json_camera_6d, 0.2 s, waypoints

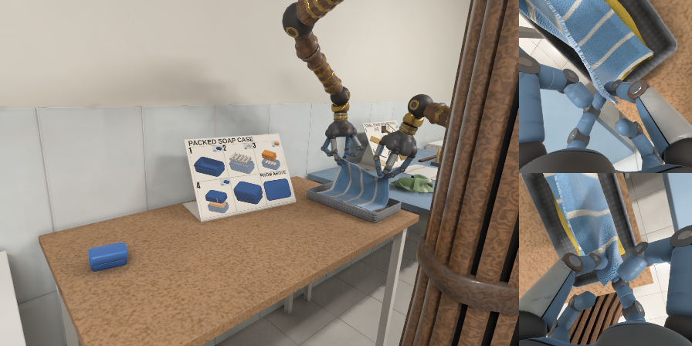R 485 3 1246, -28 85 45, 85 44 -28, 1, tips 0 -9 178, 34 0 132, 2 12 179, -34 0 132. L 359 -50 1395, 5 99 11, -75 11 -65, 2, tips 0 10 178, 34 0 132, -1 -11 179, -34 0 132. Base. Camera 1292, 4 -96 -27
{"right": {"position": [0.485, 0.003, 1.246], "rotation": [0.439, -0.307, 0.844, 0.853, 0.438, -0.284], "gripper": 0.001, "thumb": [0.000, -0.009, 0.178], "index": [0.034, 0.000, 0.132], "middle": [0.002, 0.012, 0.179], "ring": [-0.034, 0.000, 0.132]}, "left": {"position": [0.359, -0.050, 1.395], "rotation": [0.662, 0.051, -0.748, -0.748, 0.111, -0.655], "gripper": 0.002, "thumb": [0.000, 0.010, 0.178], "index": [0.034, 0.000, 0.132], "middle": [-0.001, -0.011, 0.179], "ring": [-0.034, 0.000, 0.132]}, "base": [0.000, 0.000, 0.000]}

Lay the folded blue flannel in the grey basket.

{"right": {"position": [0.494, 0.012, 1.257], "rotation": [0.439, -0.306, 0.845, 0.853, 0.437, -0.285], "gripper": 0.000, "thumb": [0.000, -0.007, 0.177], "index": [0.034, 0.000, 0.132], "middle": [0.000, 0.005, 0.176], "ring": [-0.035, 0.000, 0.132]}, "left": {"position": [0.367, -0.041, 1.404], "rotation": [0.662, 0.056, -0.747, -0.748, 0.115, -0.654], "gripper": 0.000, "thumb": [0.000, 0.008, 0.177], "index": [0.034, 0.000, 0.132], "middle": [0.000, -0.005, 0.176], "ring": [-0.034, 0.000, 0.132]}, "base": [0.000, 0.000, 0.000]}
